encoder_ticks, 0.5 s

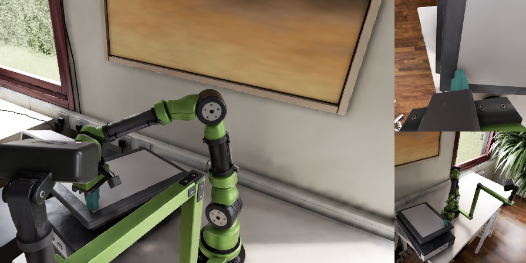R joints -7 8 31 107 -28 73 7, 312 214 204, 9 2 -100, 23 -97 0, 0. Camera -279 596 790, 49 -74 -45, -82 -58 7
1966,2139,2401,3264,1735,2876,2133,0

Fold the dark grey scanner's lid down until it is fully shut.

1946,2192,2397,3307,1730,2775,2207,0
